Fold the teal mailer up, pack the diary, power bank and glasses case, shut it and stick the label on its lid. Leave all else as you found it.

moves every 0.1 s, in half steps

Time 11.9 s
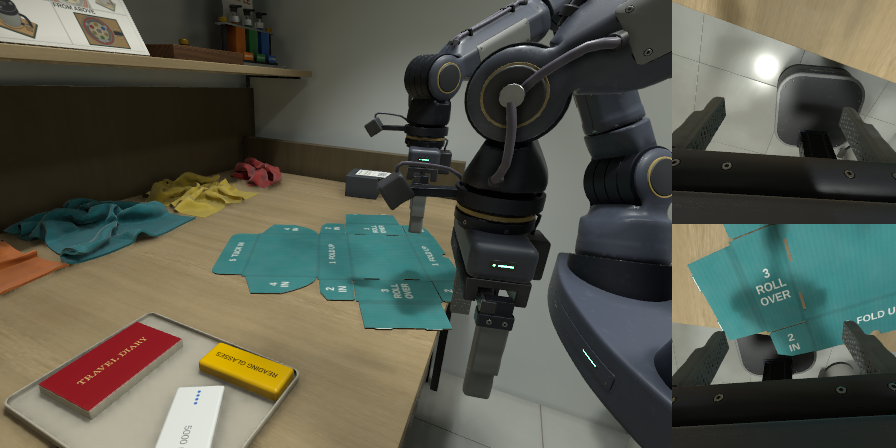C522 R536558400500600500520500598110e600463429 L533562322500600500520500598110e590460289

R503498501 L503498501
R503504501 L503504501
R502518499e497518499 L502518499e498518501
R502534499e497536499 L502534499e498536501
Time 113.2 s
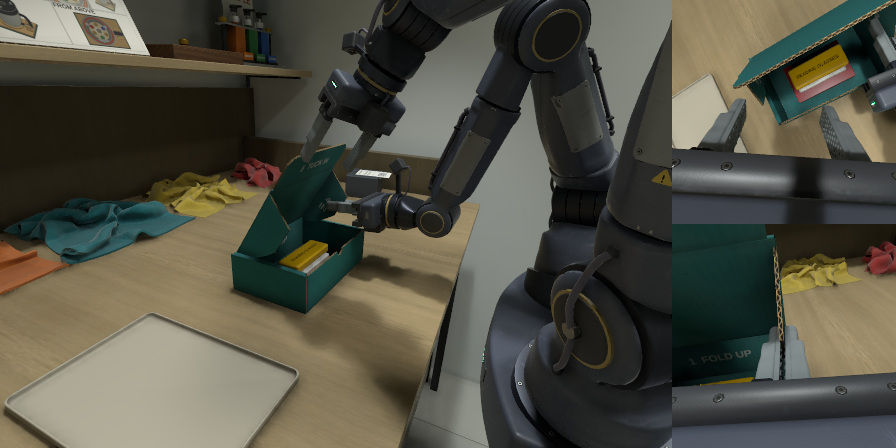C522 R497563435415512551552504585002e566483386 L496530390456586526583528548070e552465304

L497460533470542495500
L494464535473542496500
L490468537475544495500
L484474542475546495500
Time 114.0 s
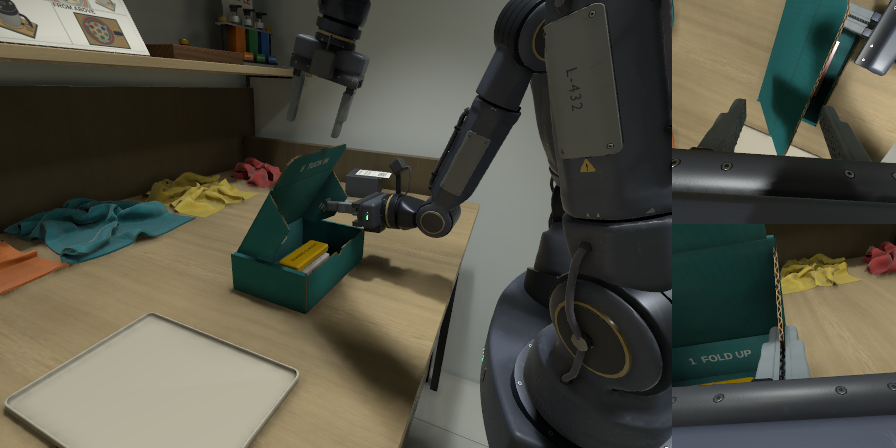C522 R497563435415512551552504585002e566483386 L489520407475596514594527478070e540469333

L469522548485540497500
L479542529491522496500
L494550510496508497500
L516538492498502496500
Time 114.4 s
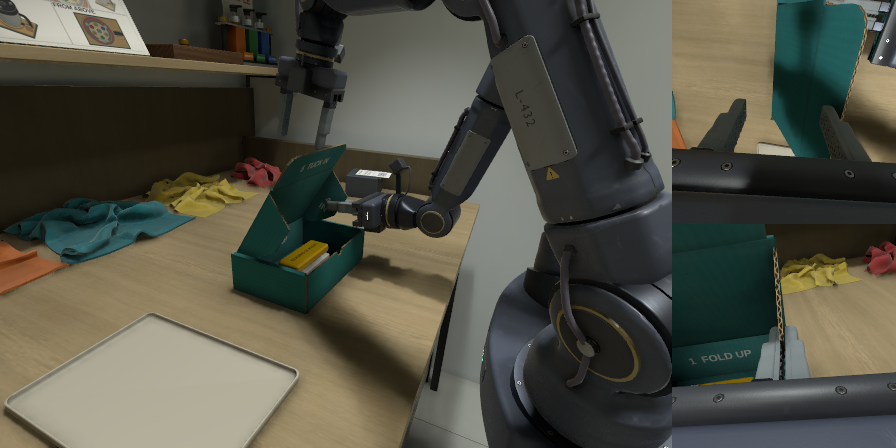C522 R497563435415512551552504585002e567483386 L483528416482598509587520454070e534474343

L528526485498500496500
R500500500 L530526484497500495500
L528534485497500495500
L523540488497500495500
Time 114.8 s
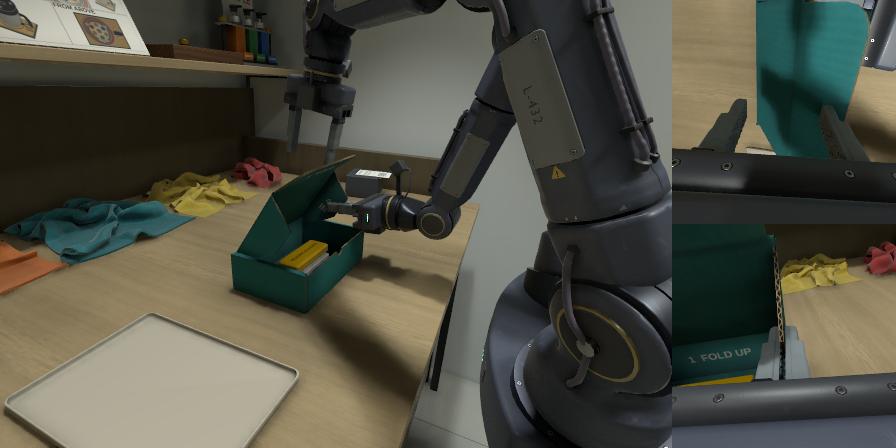C522 R498564435415512551552504585002e566483386 L488535413485599508587517453069e535473340

L516542492497500495500
L507544496
L500546500
L493544504e494508519
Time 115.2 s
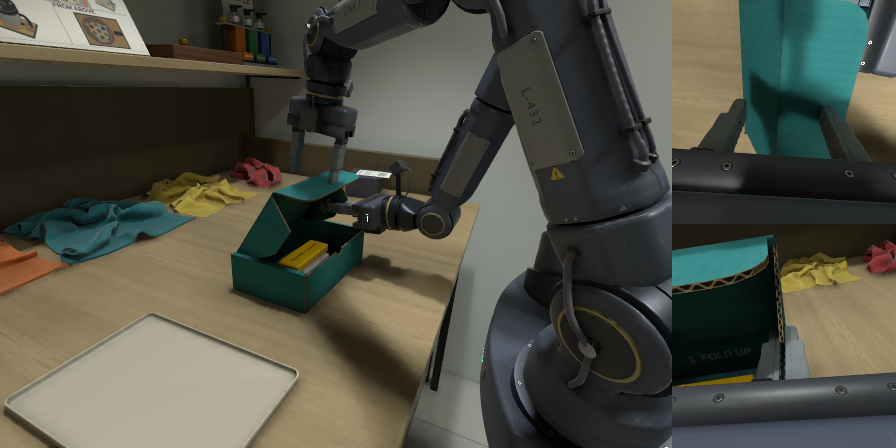C522 R498564435415512551552504585002e566483386 L490544413488599507587514453070e534474340

L489536506
L493520504
L498508501500500500500
hold
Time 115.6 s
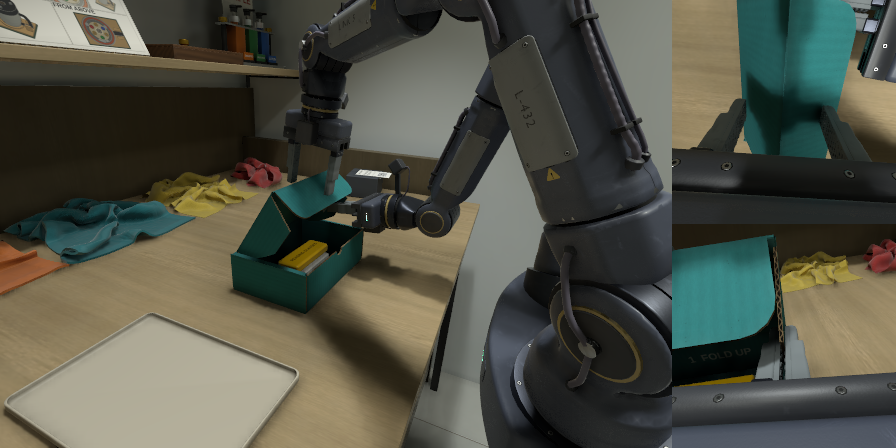C522 R497564435415513551552504585002e566483386 L488548413488599507587513453070e533475343

hold
L500502500501500502460
hold
hold
hold
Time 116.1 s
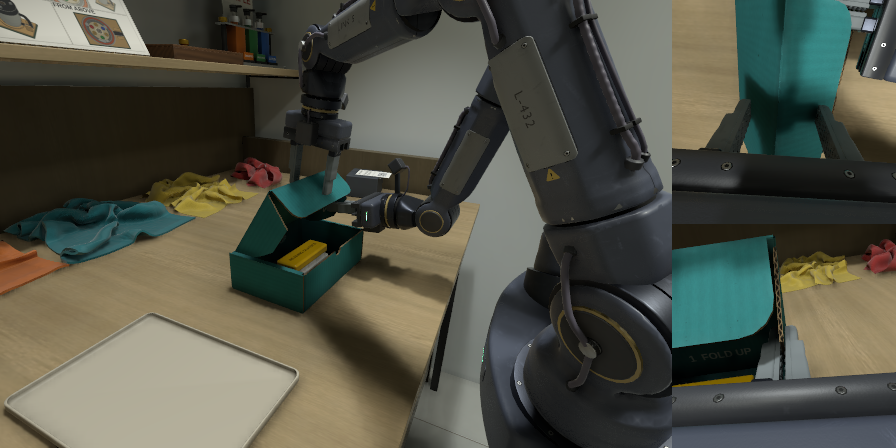C522 R497564435415513552552503585003e567483386 L488549413489599506587513453054e533475343

hold
hold
hold
L504500498
hold
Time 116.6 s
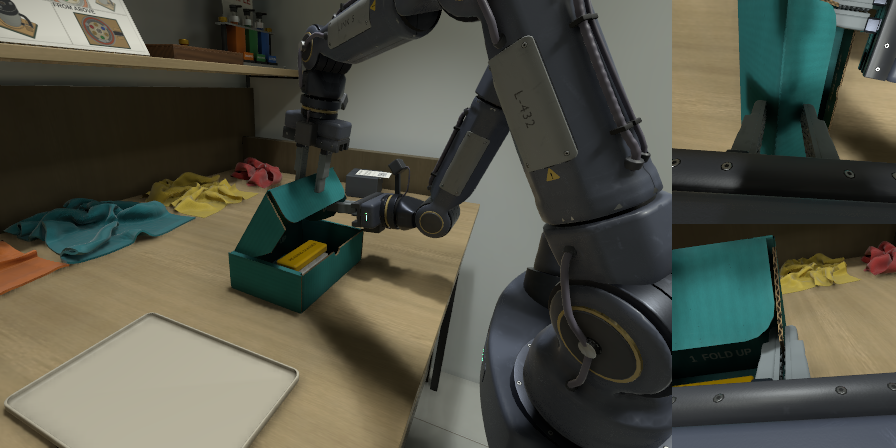C522 R497564435415512552552503585002e566483386 L488548413488599507587514453033e533475343

L504500498500498500496
hold
hold
hold
hold
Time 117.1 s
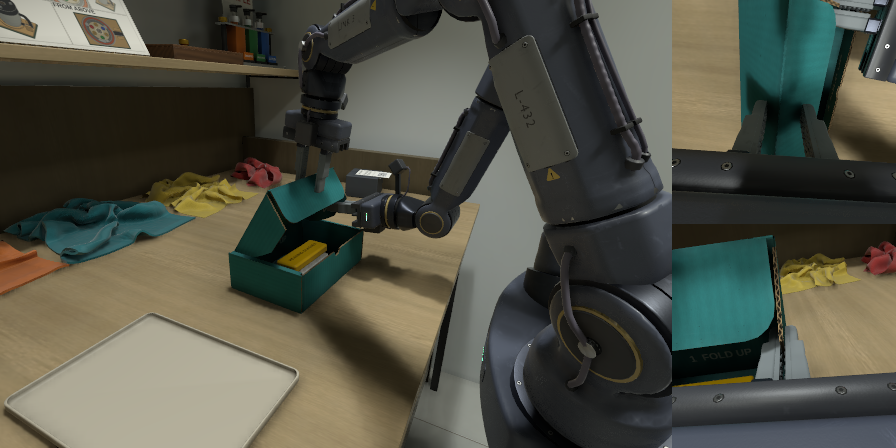C522 R497564435415512552552503585002e566483386 L488548413488599507587514453032e533475343

hold
R502498499500500500518
hold
hold
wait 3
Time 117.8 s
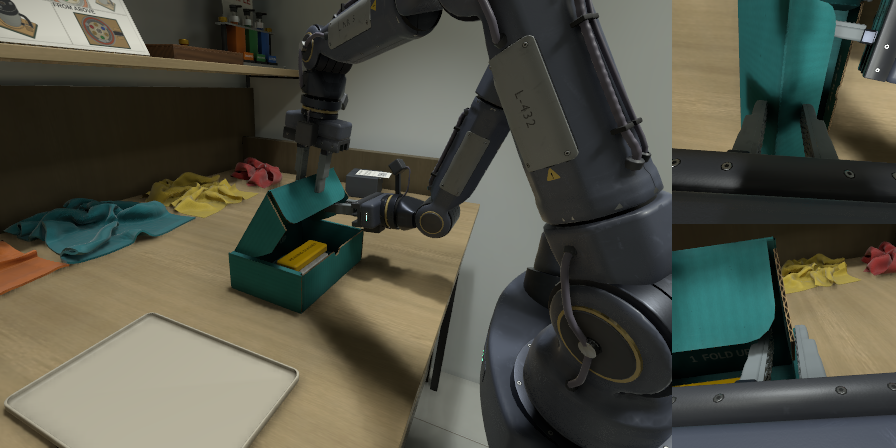C522 R497564435415512552552503585020e566483386 L488549413488599507587514453031e533475343

R514496492
R542490477
R564484480503498494500
R571482514515490481500
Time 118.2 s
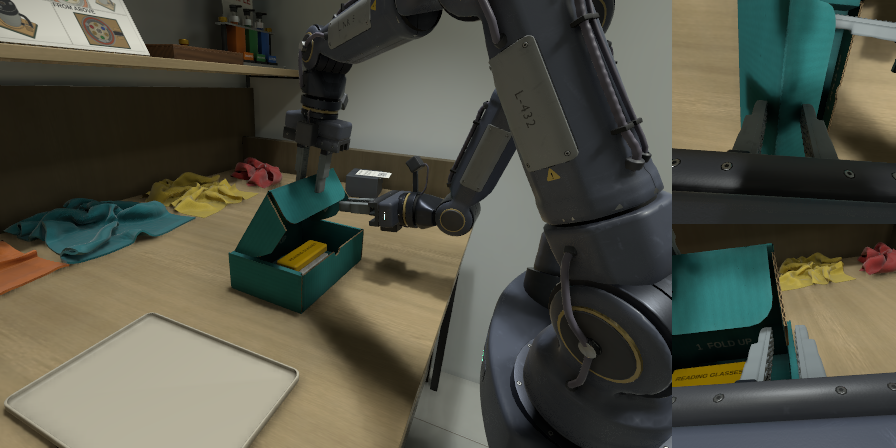C522 R507561432415514550551499586020e572479385 L488549413488599507587514453031e533475343

R566484551524484469500
R556488567531484465500
R545490567536486465500e538472546 L504504498501500506496
R537490564538488469500e534480534 L512514493507500517509
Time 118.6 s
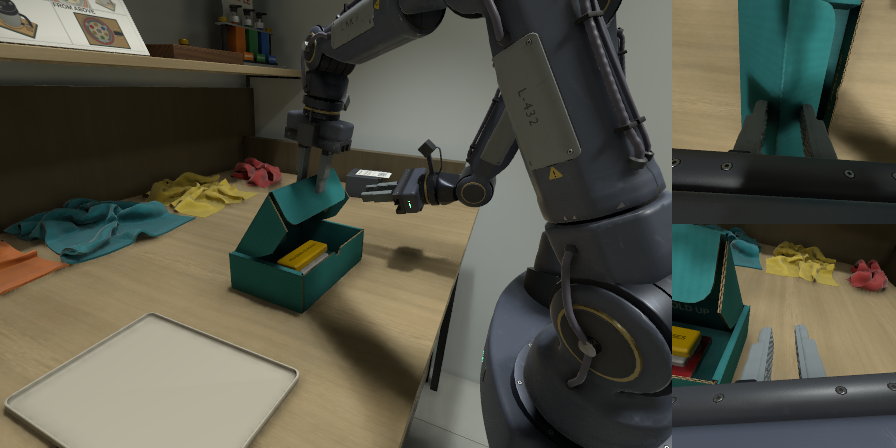C522 R518559446414525545536466587020e582471396 L488549413485599508587517454030e534474342

R536488563539486468500e533482532 L521524489513500525500
R535488561538486469500e532484530 L525528487514500526490
R530490552532490476500e526488523 L523528488514500526500
R517496527518496486500 L521528489514500526500
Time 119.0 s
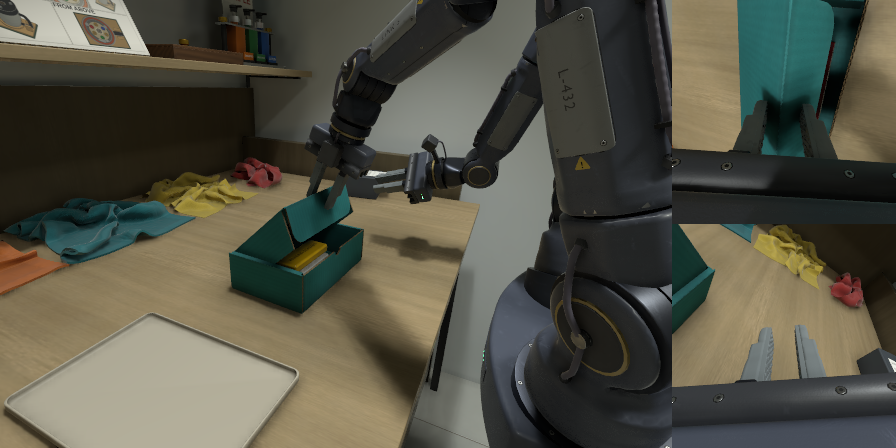C522 R525557458416531545519439577020e588468403 L493555411465592518581539457031e542469335

L511518492509500518497
L504506495
L501502497500500500506
hold
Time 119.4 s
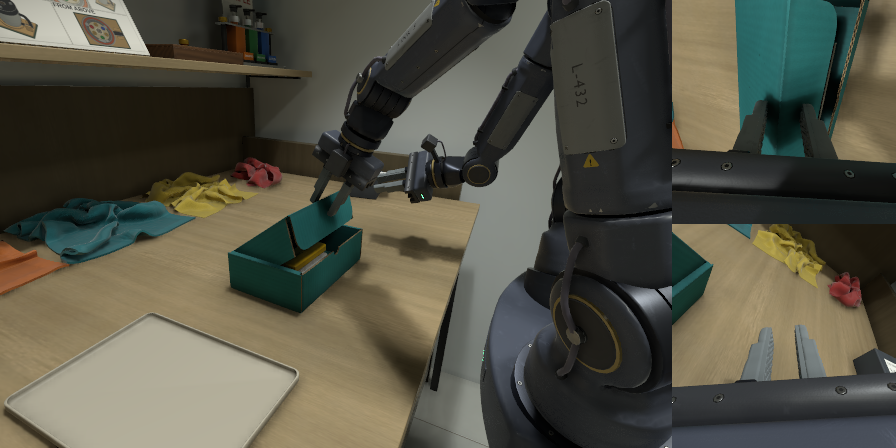C522 R525557458417531545519439577020e589468403 L494557410461590521579545458031e545468334

L502498499
hold
hold
hold
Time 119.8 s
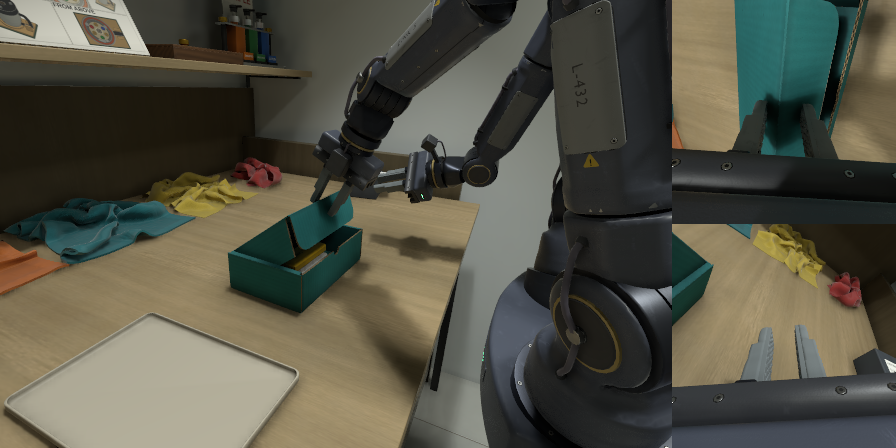C522 R525557458416531545519439577020e589468402 L494556410461590521579544458031e545468334

hold
L500500500501500502494
L504504498502500504500
L505510497505500509500
L506518494508500516500
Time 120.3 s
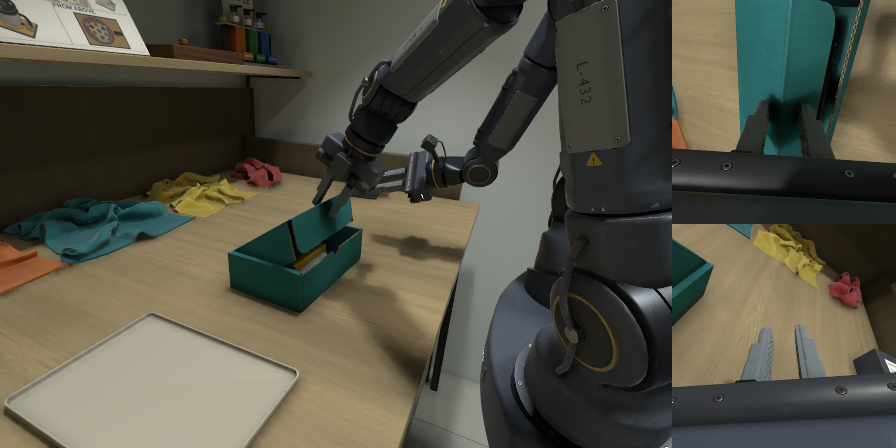C522 R525557458416531545519439577020e589468402 L495558410457587523577549459027e546467334

L510526493511500521500
L511530492513500525500
L511532494513500525500
L509532495512500523500
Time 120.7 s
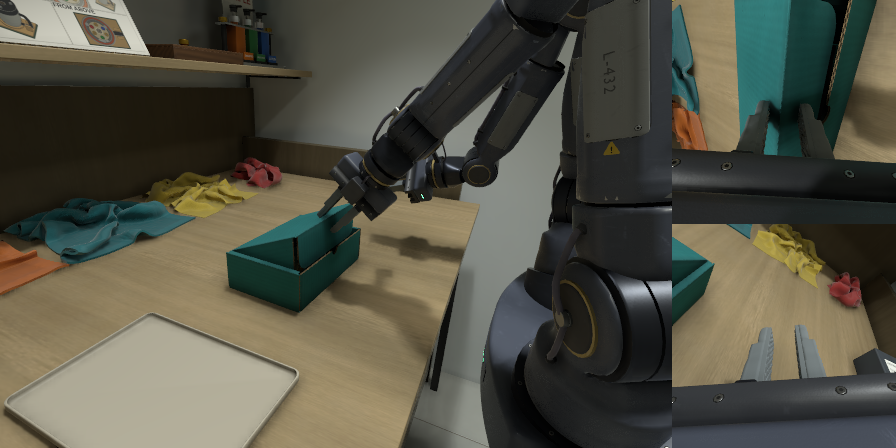C522 R525557458417531545519439577020e589468402 L497564408442575531566566464027e557466339

L507530496511500521500
L507516496508500514500
L505504497
hold
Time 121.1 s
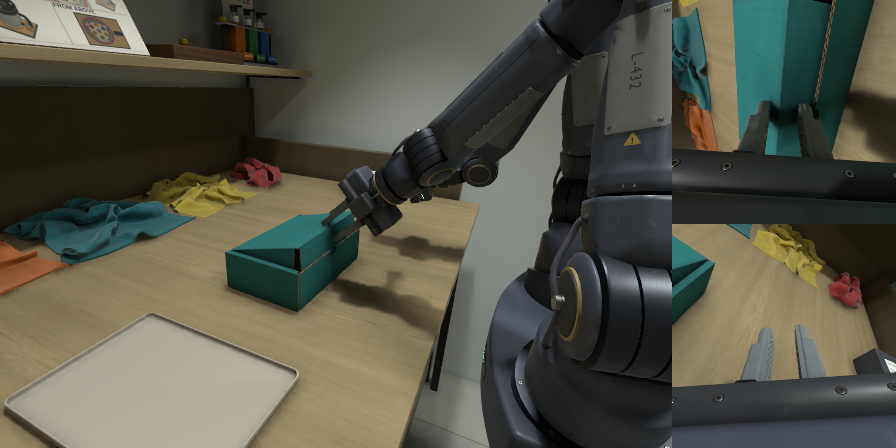C522 R525557458416531545519439577020e589468402 L498567408436569535561572467026e573469350

hold
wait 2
L502498499
hold
hold
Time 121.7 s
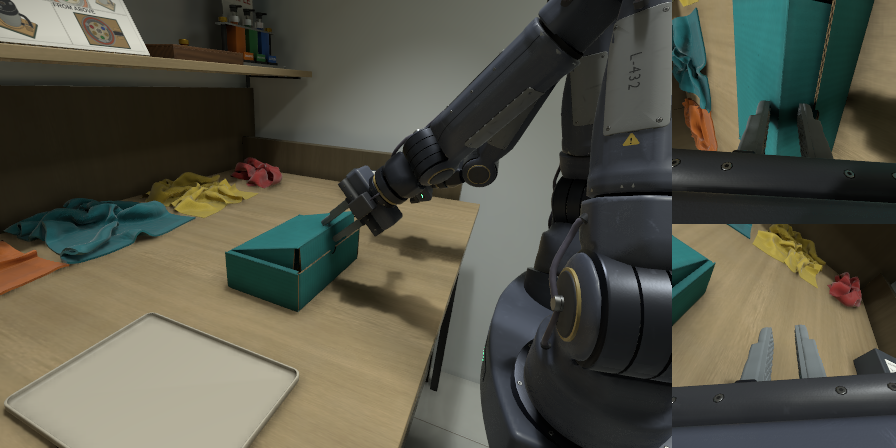C522 R525557458416531545519439577020e589468402 L498567408436569534561572467026e573469350

hold
hold
L501500497500500500518
hold
hold
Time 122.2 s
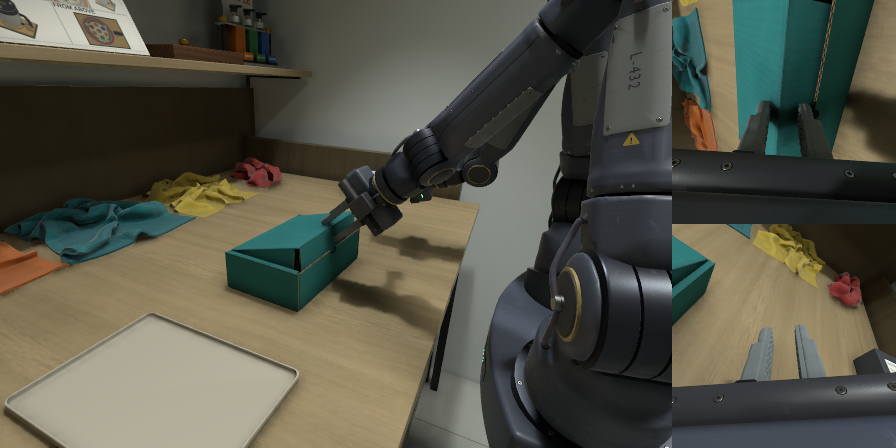C522 R525557458416531545519439577020e589468402 L498567408436569534561572467026e573469350

hold
hold
L502498499
hold
L506506494499500498500
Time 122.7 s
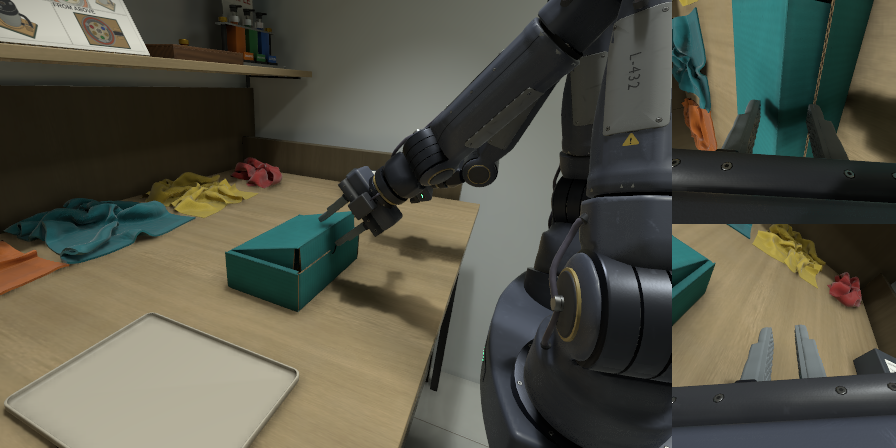C522 R525557458416531545519439577020e589468402 L498568408436569534561572467044e572469350

L516518487496500493500
L519532485494500489500
L513544491494500489500
L507540496495500491500
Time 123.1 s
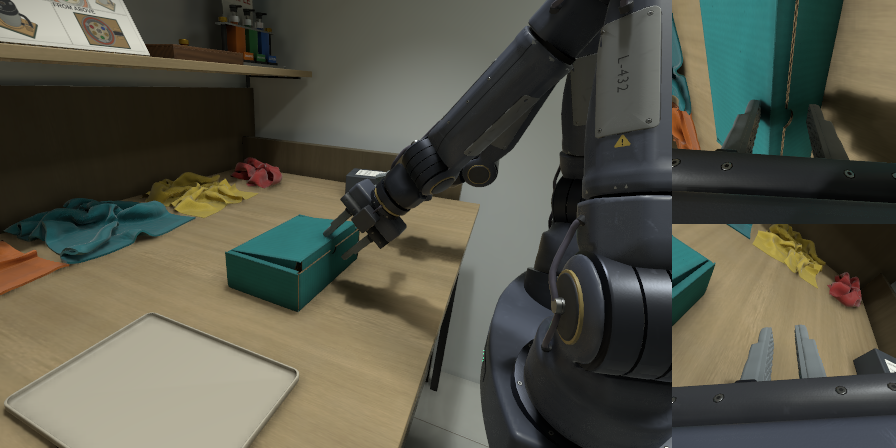C522 R525557458416531545519439577020e589468402 L501575406441575531566567465044e570470352

L504528498
L502518499498500496500
L502514499
L501510497
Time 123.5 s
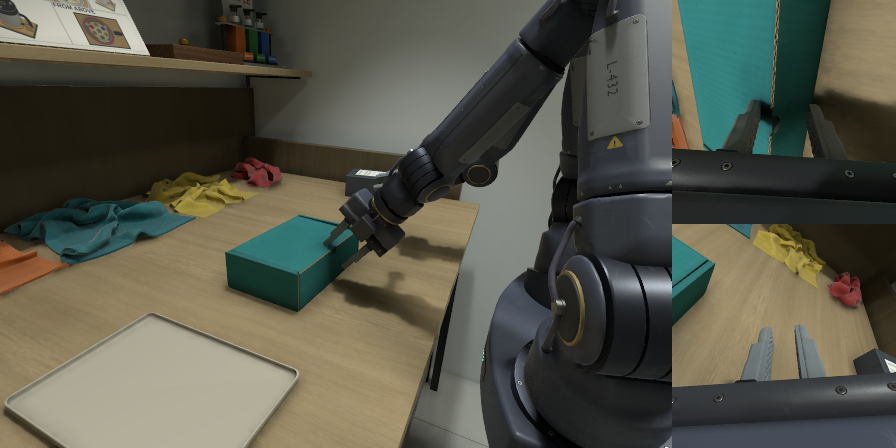C522 R525557458416531545519439577020e589468402 L501579406443576531567565464044e570472356

hold
L501504497
hold
R502498499500500500510
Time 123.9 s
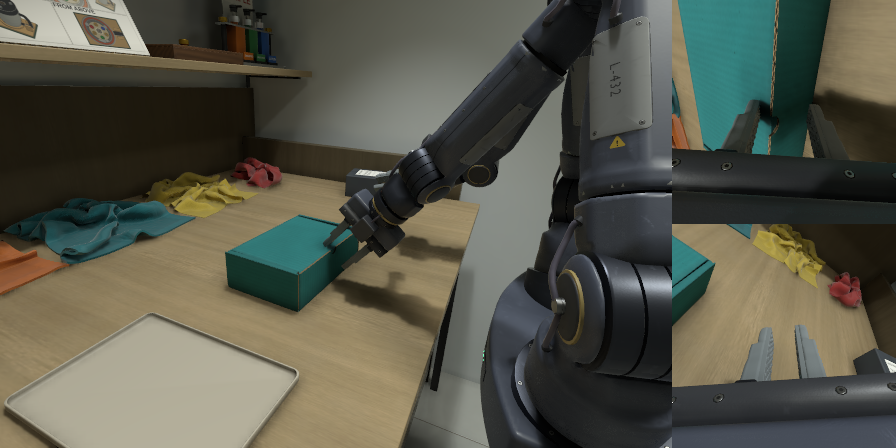C522 R525557458416531545519439577020e589468402 L501579406443576531567565464044e572473357

R513500525505500497500 L505482497500500496500
R529500564515500490500 L511448492499498494500
R541500589519500485500 L502430483499488489500
R548500599521498484500e495506559 L483442473502472483500
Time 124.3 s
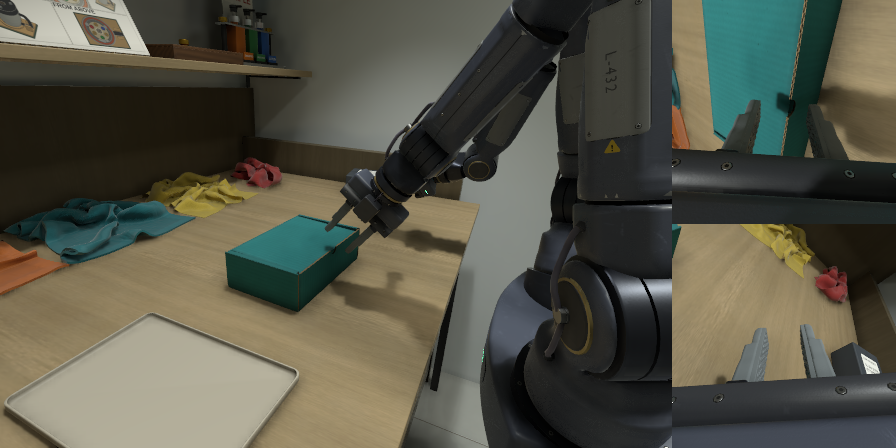C522 R531557473419533548513430570030e590468410 L502569404446579527573561469044e559467341

R549502605523498483500 L467462468504458478500
R548502608525500482500 L460476467505452475500
R550500607524500485500 L456484469507450476500
R547500602524500485500e475524554 L456486469508450477500
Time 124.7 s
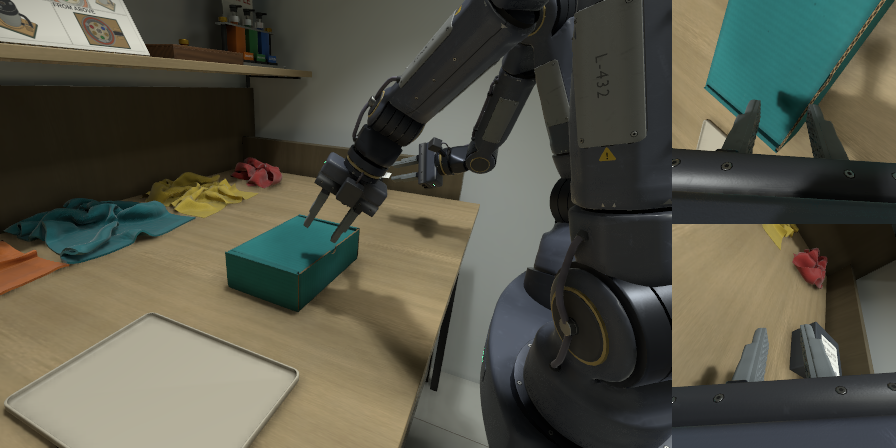C522 R542558497422533553503417556030e587471423 L492564397454588513589546501044e550466333

R549500605523500483500e467530554 L456486469507450478500
R547500602523500483500e470532554 L456486469507452478500
R549500605523500483500e471538561 L456486469507450476500
R549500605524500485500e475542563 L457484471507450476500
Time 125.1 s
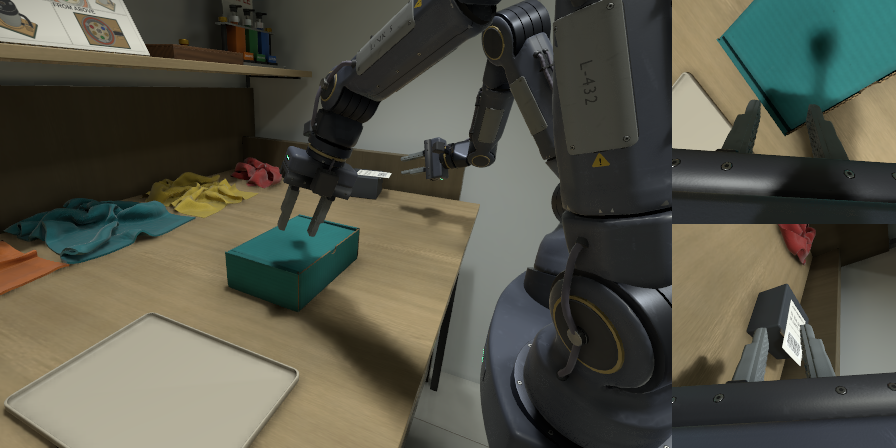C522 R552558520426534559492409541030e580478436 L483561391468595503588529537044e544468334

R547498602522500486500e479546563 L460484472507452478500
R547498602523500483500e484548563 L460486472507452478500
R541504598521500484500e484552563 L458486472507450478500
R529520589516500483500e482558560 L458484472507452478500
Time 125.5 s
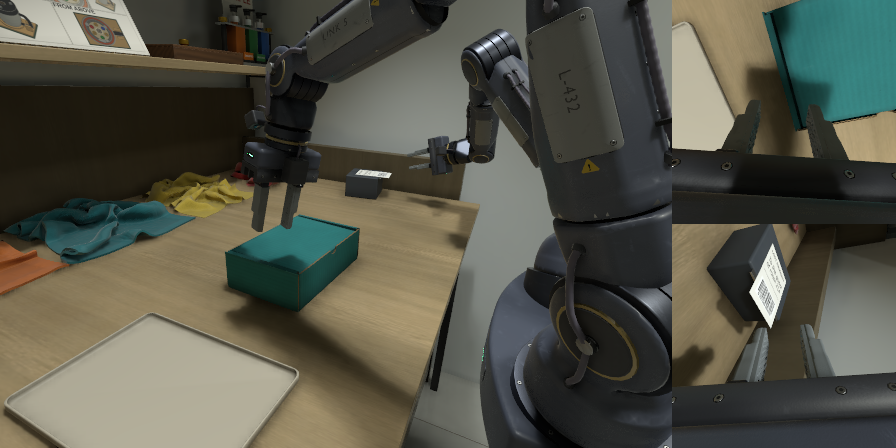C522 R561560542430533563480406527030e577488450 L473558385484599498572513568044e537471336

R517524566510500485500 L458484472507452478500
R507512530 L458484472507450476500
R502498504 L468488478506460481500
L484492486
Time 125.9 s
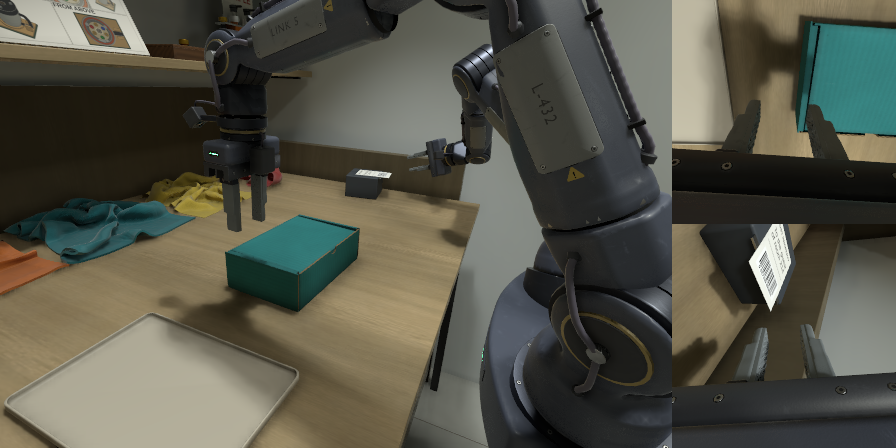C522 R563563549431534564475406524030e575495456 L465555380500600500548500588044e529475338

L497496495
L502498499500500500500
hold
hold
hold
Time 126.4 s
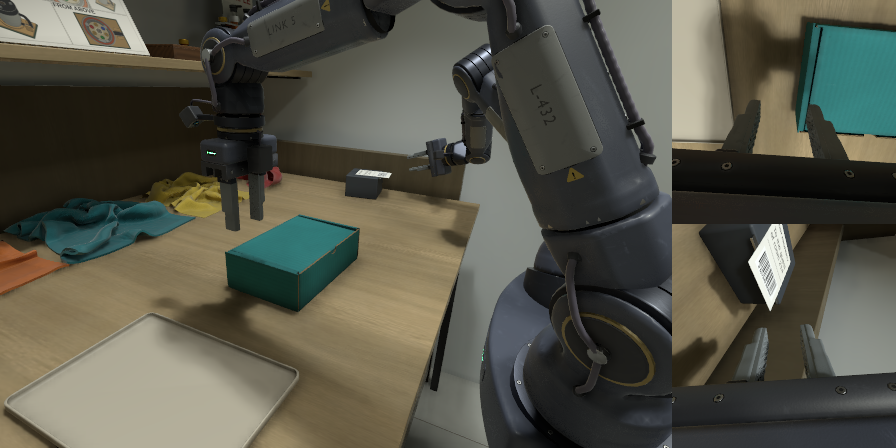C522 R563562549432534564475406524030e575494456 L465555380500600500547500588044e528476338

hold
L502500495
R500496496
hold
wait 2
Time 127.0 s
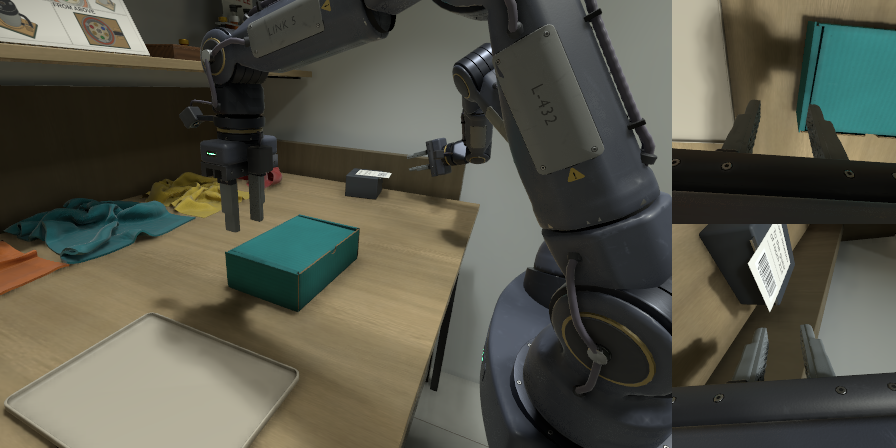C522 R562562548432534564475406524030e575494455 L465555380500600500548500588044e529476338

R486514503506500506500
R469530505510500510500
R460538506514500513500
R463536506514500513500
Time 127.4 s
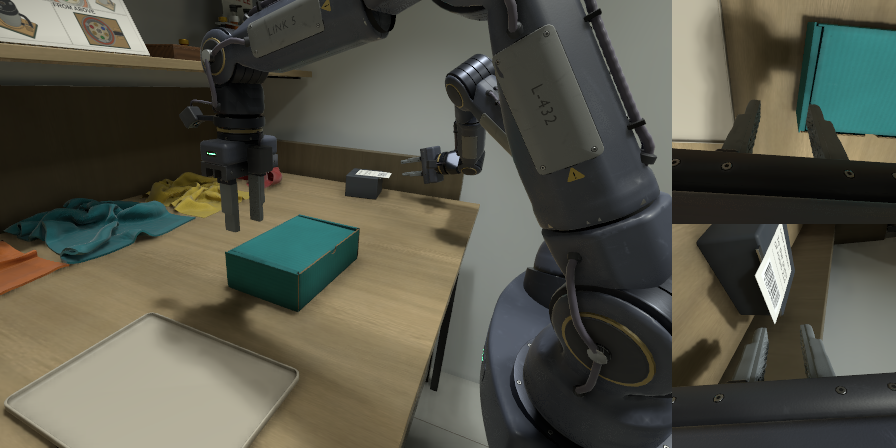C522 R557568550430525566482403518030e572500459 L465555380500600500548500588044e529476338

R463530506510500510500
R464520505506500508500
R467510506
R470504507
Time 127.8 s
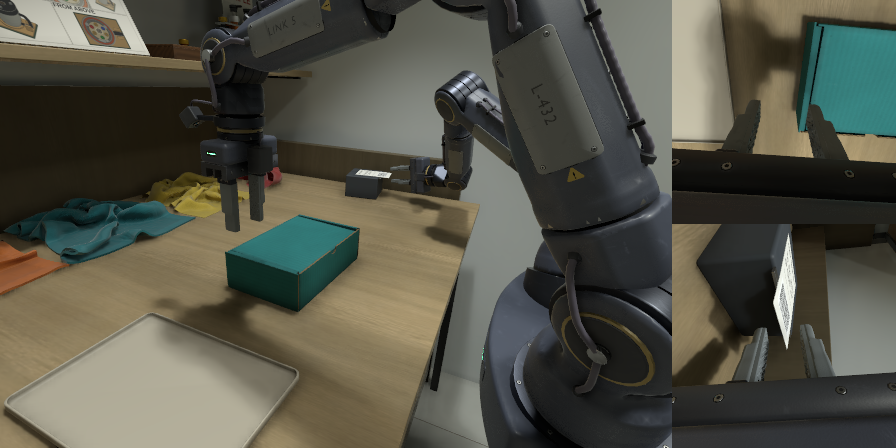C522 R549573552428518567487402512030e569508461 L465555380500600500548500588044e529476338

R472498506
R473498505
R483498502
hold
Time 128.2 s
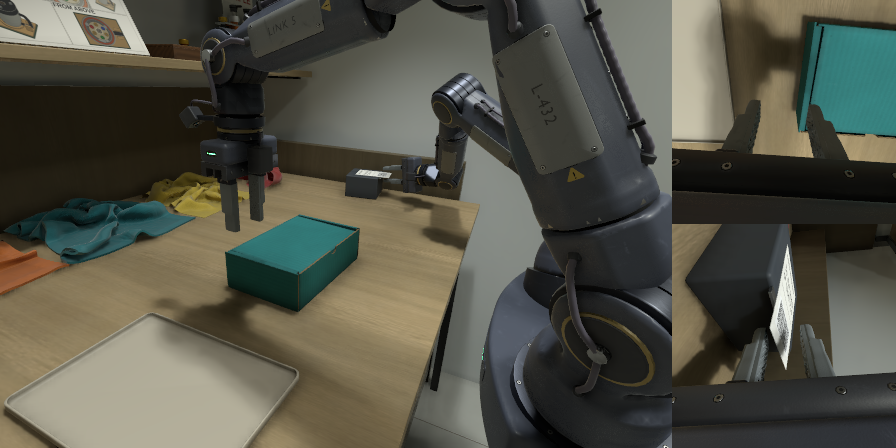C522 R543574553428518567487402512030e567508461 L465555380500600500548500588044e529476338

hold
hold
R501498497503500501470
hold
R501498497500500500500
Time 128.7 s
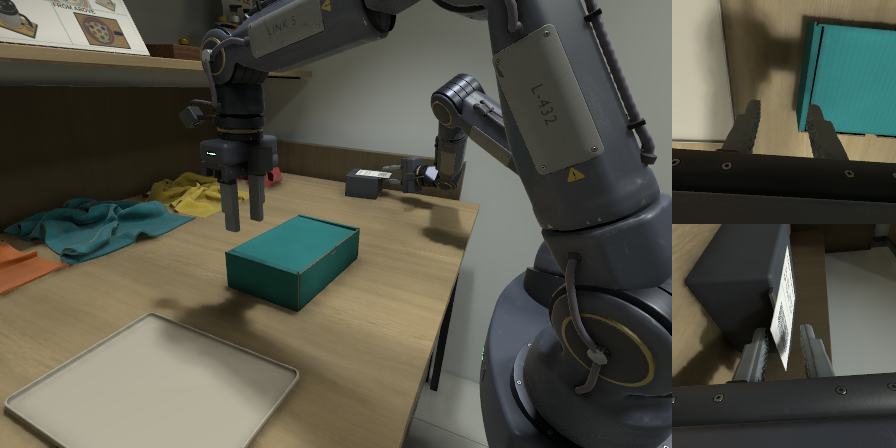C522 R543574553428517568488401511030e567509461 L465555380500600500548500588044e529476338

hold
hold
hold
hold
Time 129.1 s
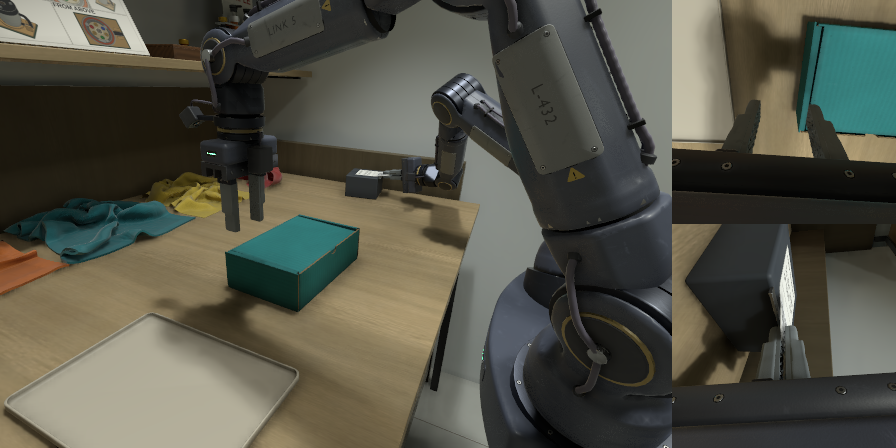C522 R543573553428517567487401511001e567508461 L465555380500600500548500588044e529476338

hold
hold
hold
hold
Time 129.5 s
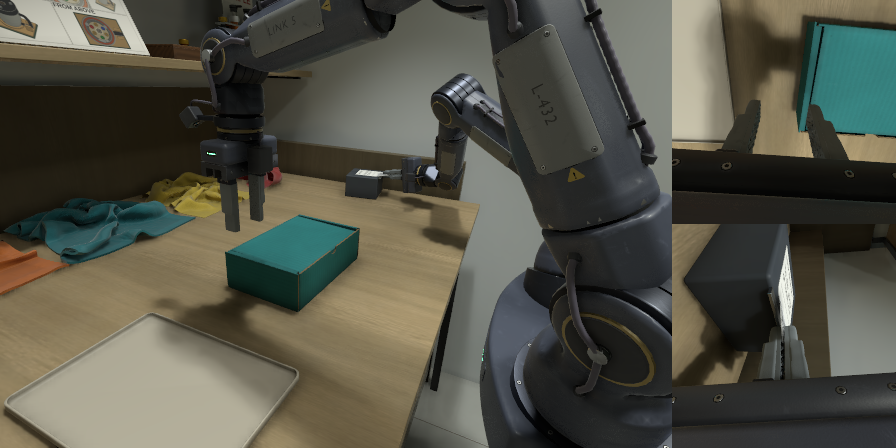C522 R543573553428517568487401510001e567509461 L465555380500600500548500588044e529476338

Re525482509
Re546470518
Re552470520
Re551474518
